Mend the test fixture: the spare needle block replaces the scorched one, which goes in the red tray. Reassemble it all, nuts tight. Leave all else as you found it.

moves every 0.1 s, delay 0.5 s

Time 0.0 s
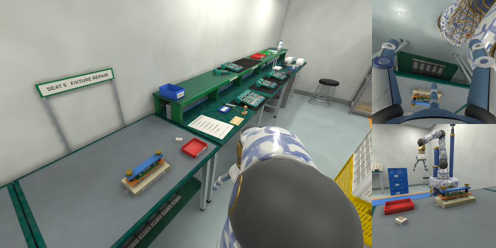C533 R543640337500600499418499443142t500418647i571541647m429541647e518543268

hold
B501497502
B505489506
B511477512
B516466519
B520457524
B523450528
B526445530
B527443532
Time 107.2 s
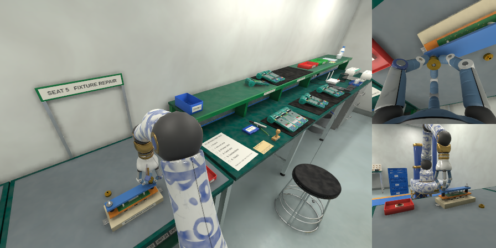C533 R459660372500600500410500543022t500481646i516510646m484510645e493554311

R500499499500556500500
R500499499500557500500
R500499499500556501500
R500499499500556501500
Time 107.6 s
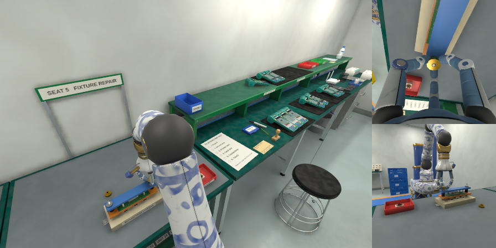C533 R459660372500600500472500596022t500481645i516510645m484510645e489554309

R500499499500556500500
R500499499500556500500m519483486
R499499500500556500500
R499499500500556500500
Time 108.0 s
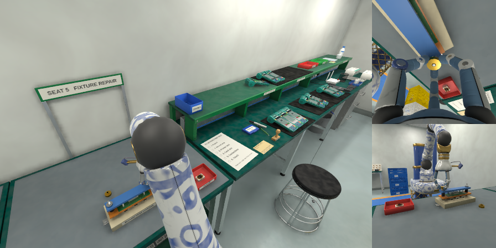C533 R459660372500600500553500585022t500481645i517510646m484510645e485555307

R499499500500557500500i475488485m517481487
R500499501500557500500
R500499501500554500500i472492484m514478487
R502499501500542500500i469495484m515482488
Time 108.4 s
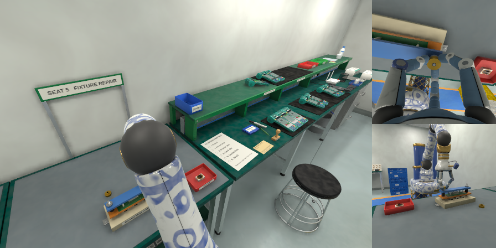C533 R459660371500600500598500518022t500481645i518508646m485511645e481555305

R501499500500528500500i471500486m515479487
R500499499500521500500i471504486m514476486
R500500499500497500500i471506487m512473486
Rt501518490i470507486m512471485
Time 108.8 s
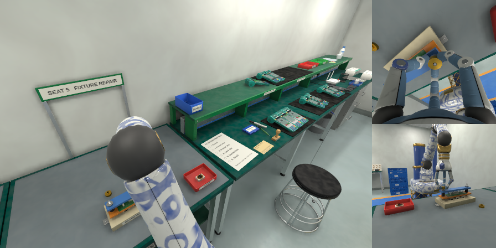C533 R459660372500600500579500439022t500481645i521502645m486511645e476556303

hold
R500499499t501518490i471507486m513472485
Rt501518491i470508487m513471485
R500500500
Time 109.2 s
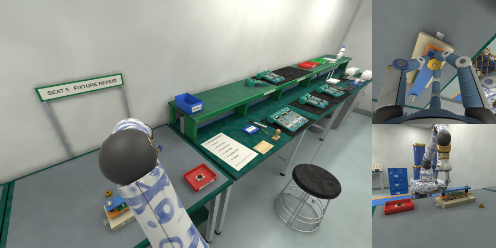C533 R459660372500600500551500414021t500482645i519498644m488514645e473558302

Rt501518490i470509486m514471484
hold
hold
R499500498t501515493i475503488m518478486
R499499498500500499500t500506497i489500496m507490496
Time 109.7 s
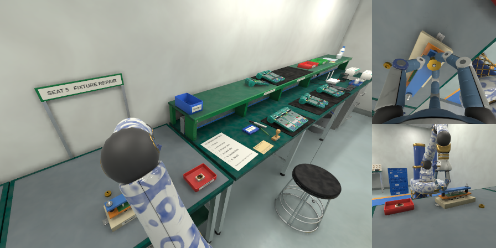C533 R459660372500600500559500419021t500482645i518501644m485513645e473557302

Rt500499500i500499500m500501500
R499498498t500499500i501500500m499501500
R499491498500497500500t500499500i500502500m498501500
R498482499500492500500t500499500i500503500m498500500
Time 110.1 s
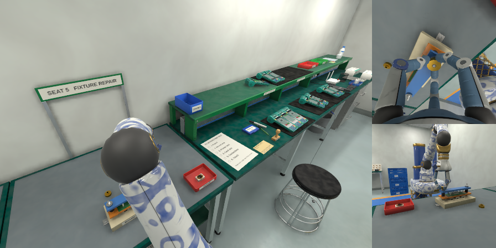C533 R459660372500600500559500419021t500482645i517503645m482512645e473557303

R491479500500479500500t500496499i502504499m496502500
R481483501500467500500t500488501i509510501m490504501
R472490502500459500500t500483501i514513501m486507501
R467495501500457500500t500480501i516515501m483508500
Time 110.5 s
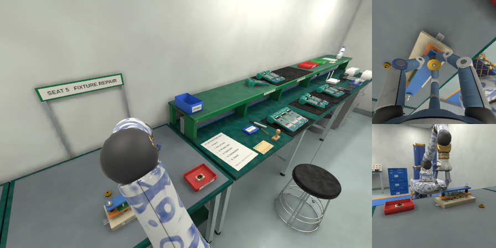C533 R459660372500600500559499419025t500480645i520501645m482513646e473557302

R470498501500462500500t500480500i517513500m482509500
R476499501500471500500t500481500i517512500m482509500
R487499501500484501500t500485500i514509500m486508500
R496500500500495501500i509506500m492505500
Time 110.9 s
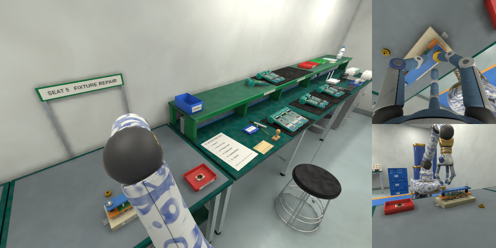C533 R455652372500600500580500440033t500476645i522506645m478515646e475556301

hold
hold
Ri501501500
Rt500496501i504503501m496502501
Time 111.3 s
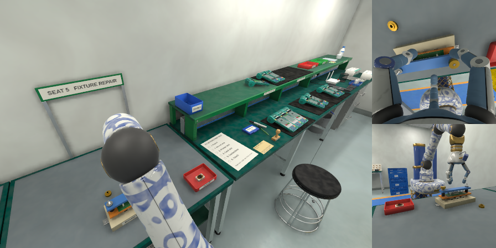C533 R442651373501600500600499492080t500451646i541523646m458524647e473558304

Rt500488502i510506501m490506501
Rt500481501i516510501m483509501
Rt500482500i517510499m483510499
Rt500487499
hold
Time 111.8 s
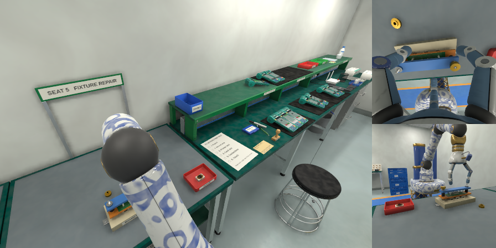C533 R441651373500600500600500496099t500442646i550528646m450529647e473558304

hold
hold
R495501500500494500500t500504500i497498500m502498500
R489502500500488500500t500510500i492496500m507496500
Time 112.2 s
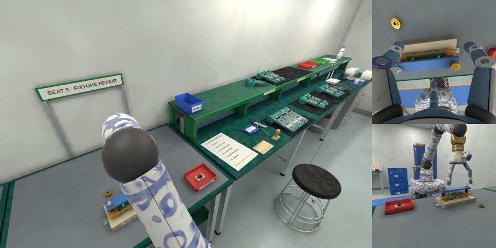C533 R441651373500600500600500496135t500424648i565538648m434538648e473558304

R484503500500483500500t500511500i490494500m510494500
R481504500500478500500t500510500i490494500m510494500
R478505499500474500500t500507500i490494500m509495500
R475506500501471500500t500506500i490494500m509495500
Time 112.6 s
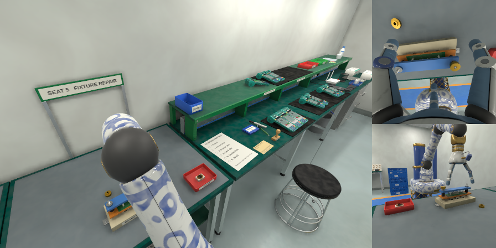C533 R441651373500600500600500496142t500418647i570541647m430541647e473558304

R473506500501469500500t500505499i490494500m509495500
R473506500500468500500t500506499i490494500m509495500
R473507499500468500500t500507500i490494500m510494500
R473508499500468501500t500508500i490494500m510494500
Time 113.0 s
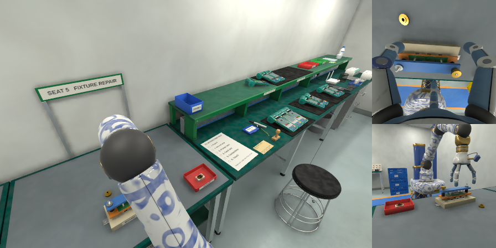C533 R435652373500600500598500521124t500430647i560535647m440535647e471560306

R473509499500468501500t500509500i490494496m510494499
R475511500500468501500t500509499i490494492m510494494
R478515500500468500500t500508500i489494489m510494491
R481519499500469500500t500508500i489494489m511494487
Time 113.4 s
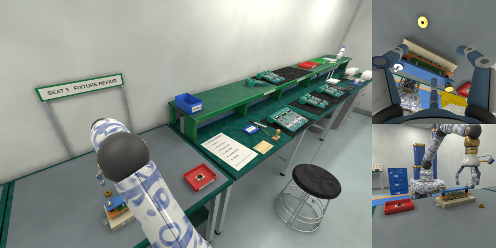C533 R424655373501600500578499562102t500437647i549528647m450529647e467565310

R486521499500470500500t500511495i496498494m509495491
R491522500500473501500t500512491i497498497m503498495
R496519501501484501500t500512488i498499499m503498498
R500515500t500511491i501501500m499501500
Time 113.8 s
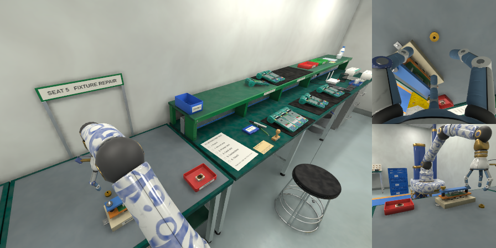C533 R412659373500600500540500592076t500447647i536521643m462522645e462571314

R500511499500499500500t500506498i495497497m505497497
R500509500t500497502i499499499m501499499
R500505500t500499499m501499500
Rt500501497
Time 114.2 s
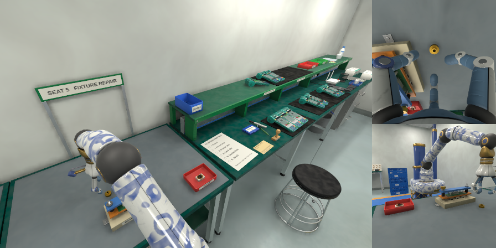C533 R406668373500600500496500600052t500460642i527516634m473516633e459578318

Rt500502497i497499499m503499499
R500500500t500507497i490494495m510494495
R500502500t500499500i500500501m501500500
R501510500t500506497i496498498m504498498
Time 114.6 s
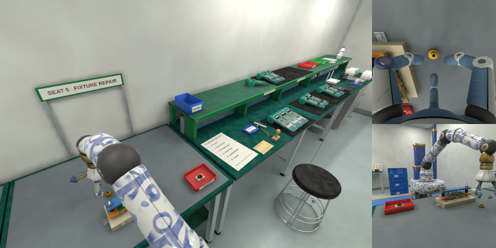C533 R406674373501600500491500600042t500469636i524514632m476514632e458580319

R502519501t500499501i506504503m494503503
R502522501
R501521500t500498501
R500516500
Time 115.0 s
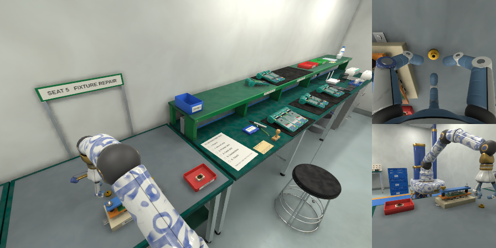C533 R406674373500600500491500600038t500470633i522513631m478513631e458580319

R500510500m499501500
R500505500
hold
hold
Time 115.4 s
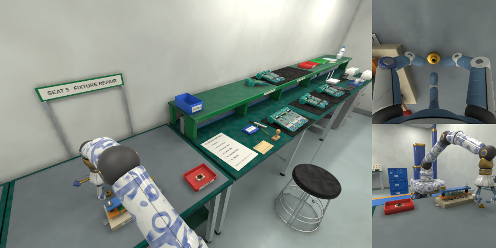C533 R406681373501600500492500600038t500472632i523513632m477513632e457582320

hold
hold
hold
R500501500
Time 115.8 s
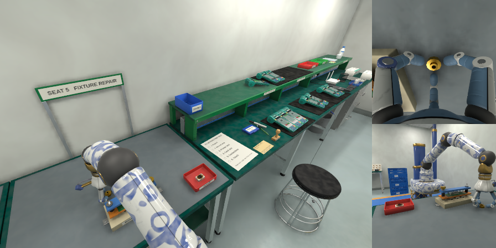C533 R406686373500600500492500600042t500471632i525515633m475514633e456585321

R500504500
R500505500
R500505500
R500504500
R500500500
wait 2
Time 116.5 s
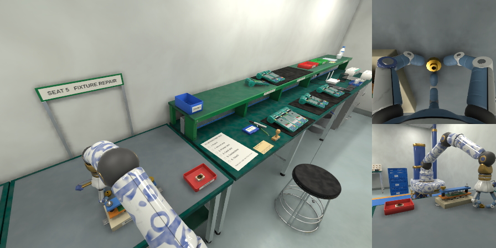C533 R406687373500600500492500600042t500471632i525515633m475515632e456585322

hold
hold
hold
Rt500503500i498499500m502499500
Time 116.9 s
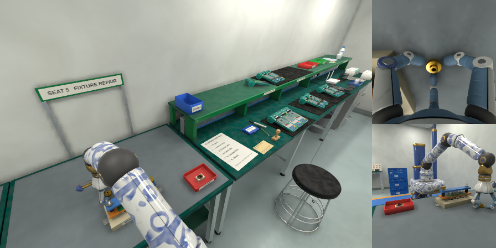C533 R406687373500600500492500600042t500471632i525515632m475514632e456586322

Rt500505500i496497500m504498500
hold
Rt500504500i496498500m504498500
R501501500i496498500m504498500
Rt500502500i496498500m504498500
Rt500502500i496498500m504498500
Rt500503500i496498500m504498500
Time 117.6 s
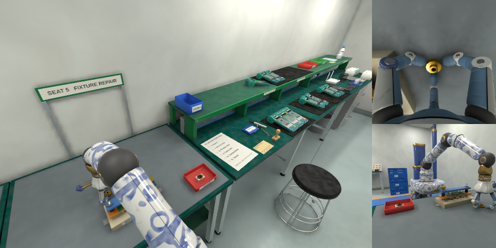C533 R406687373500600500492500600036t500475632i523513632m477513632e456586322

Rt500503500i501500500m504498500
Rt500499500i499499500m500499500
R500501500t500501499i496498498m503498498
Rt500502498i494496497m504497497
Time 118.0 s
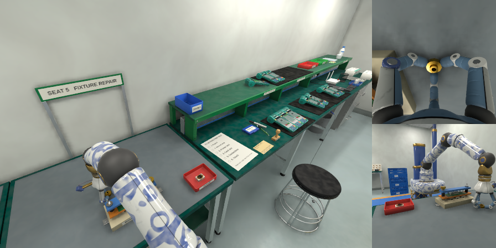C533 R406688373500600500492500600028t500477632i519511632m481511632e456586322

Rt500503498i494497497
R500500500t500504498m505497497
Rt500504499
R500500500
R500501500i495497498
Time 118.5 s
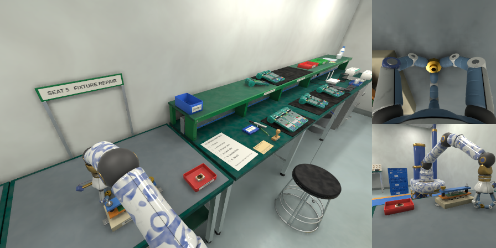C533 R406688373500600500492500600025t500478632i518510632m483510632e456585322

hold
hold
hold
hold
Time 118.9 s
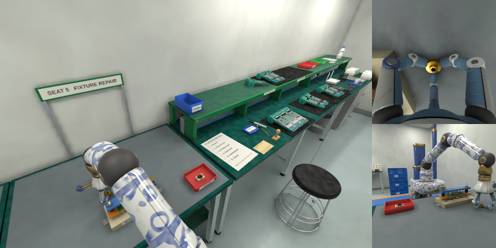C533 R406688373500600500491500600024t500479632i517510632m483510632e456586322

hold
R500498500
R500495500
R500492500
R500491500
R500490500
R501489500
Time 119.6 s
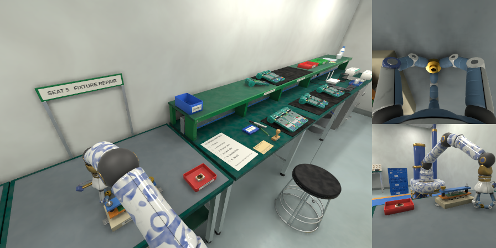C533 R406688373500600500491500600024t500479632i517510632m483510632e456586322

R501485500500501500500
R501481500i496496497m504498498
R502477499500502500500
R504475500500502500500
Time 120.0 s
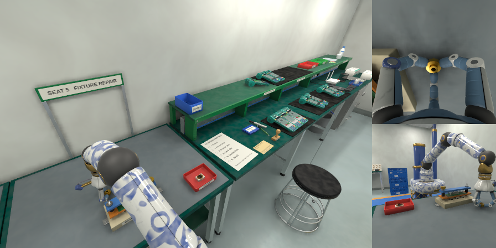C533 R406685373500600500492500600024t500479632i517510632m483510632e457584321

R506473500500502500500
R509473500500502500500
R513474499500502500500
R515476500500502500500
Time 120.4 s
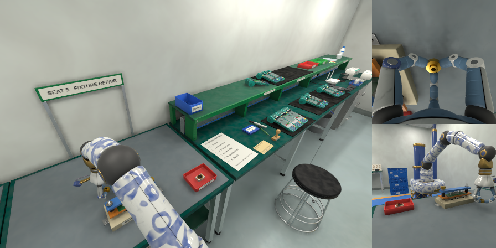C533 R407679373500600500492500600024t500479632i517510632m483510632e458581320

R519479500500502500500
R522482500500502500500
R525485500499503500500
R526489500
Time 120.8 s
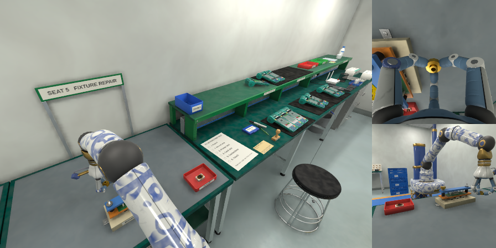C533 R409668373500600500496500600024t500479632i517510632m484510632e461575317

R528494500500502499500
R529497499500502499500
R529499499500502500500
R529500500500503500500
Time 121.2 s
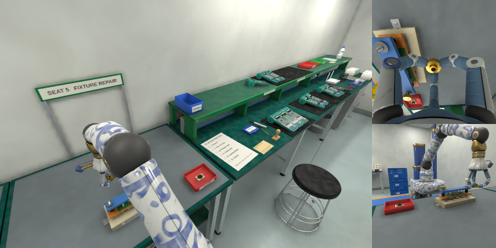C533 R417658372499600501499499600024t500479632i517510632m484510632e467568314

R529501500
R529501500500502499500
R529502500500502499500
R528502500499502500500
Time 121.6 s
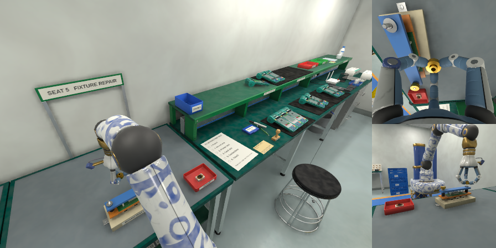C533 R429655372500600500502500600024t500479632i517510632m484510632e474562312

R526501500499502500500
R524501500500502500500
R521501499500502499500
R518501500
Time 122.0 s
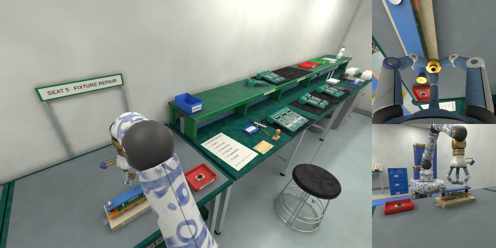C533 R441656372500600501505499600024t500479632i517510632m484510632e480557309

R513501500500501500500t500504498i495496497m503497499
R509500500500501500500
R505499500
R502500500
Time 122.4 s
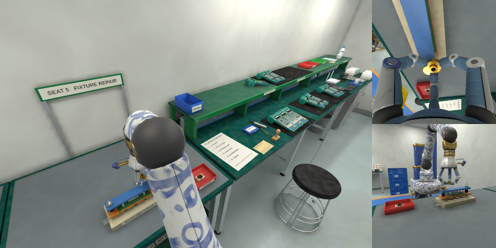C533 R453657371499600500508500600024t500479632i517510632m484510632e485555308

hold
hold
hold
R500501501
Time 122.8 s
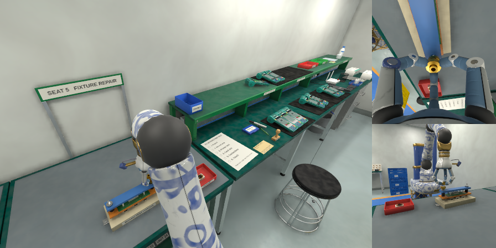C533 R459657371500600500510500599024t500479632i517510632m483509632e488553307

R501503502
R501504502
R500505501
R500505500
R500505499
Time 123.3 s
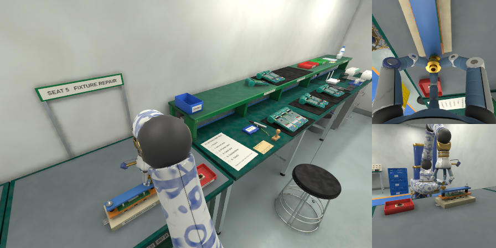C533 R459657371500600500510500599024t500479632i517510632m483509632e488553307

R500504499
R500499500
hold
hold
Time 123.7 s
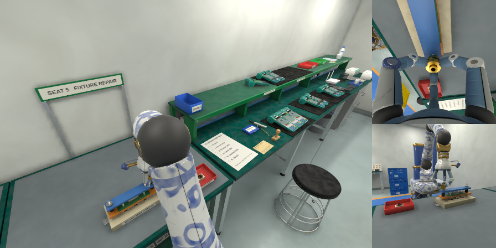C533 R459659372500600500510500599024t500479632i517510632m483509632e487554308

hold
hold
hold
R500500500t500503498i496497498m504498498
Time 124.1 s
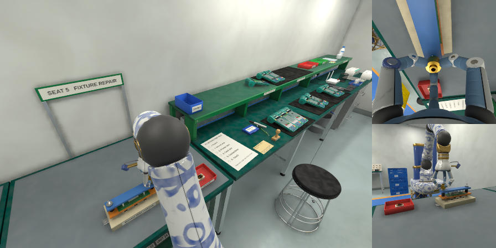C533 R459660372500600500510500599024t500479632i517510632m483509632e487554308

Rt500501499i498499499m502499499
Rt500499500i501500500m499500500
Rt500499500
Rt500498500i502501500m498501500
Rt500498500i502501500m498501500
Rt500495500i505503500m495503500
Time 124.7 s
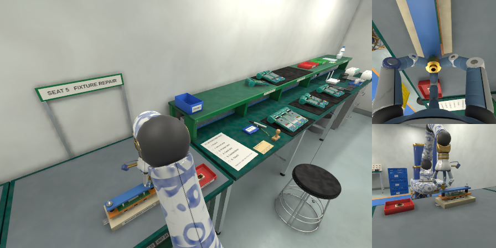C533 R459660372500600500510500599024t500479632i517510632m483509632e487554308

Rt500493500i507504500m493505500
R500499500t500495500
hold
Rm498501500
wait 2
R500499500
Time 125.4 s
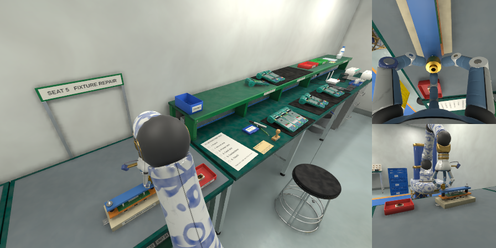C533 R459660372500600500510500599036t500473632i522513633m478512633e487554308

hold
R500498500
R500498500
R500496500
R500494500
R500490499
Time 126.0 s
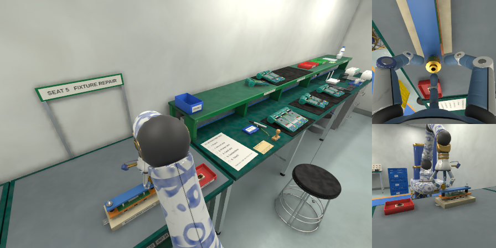C533 R459660372500600500510500599044t500470632i526515633m474515633e487554308

R500487499
R501485500
R501483501
R500483500
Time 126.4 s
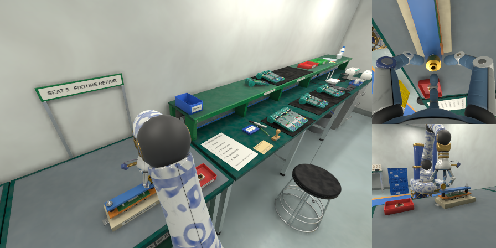C533 R459658372500600500510500599044t500470632i526515633m474515633e487554308

R500485500
R500491500
hold
R500499500
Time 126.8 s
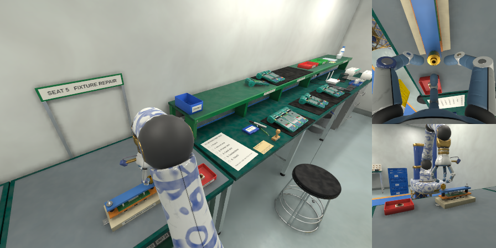C533 R459653372500600500510500599044t500470632i526515633m474515633e489553306

hold
hold
Rt500496504i504502504m496502504
Rt500483511i516509512m484509512
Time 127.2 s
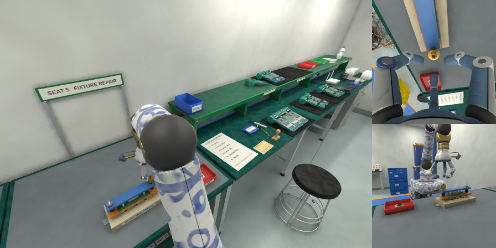C533 R459648372500600500510500599044t500470632i526515633m474515633e490551304

Rt500465515i532519515m468519515
Rt500460511i538522510m462522510
Rt500465503
Rt500479499i517510498m483510498
Rm493504498
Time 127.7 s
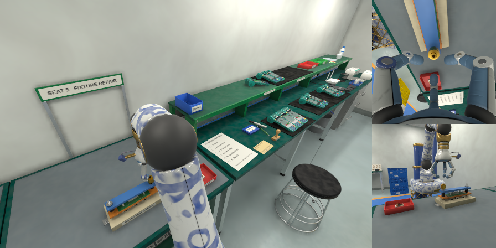C533 R459647372500600500510500599048t500468635i528516635m472516635e490551304

hold
Rt500499499i502501499m498501499
Ri496498502m504497502
Ri495497502m505497502
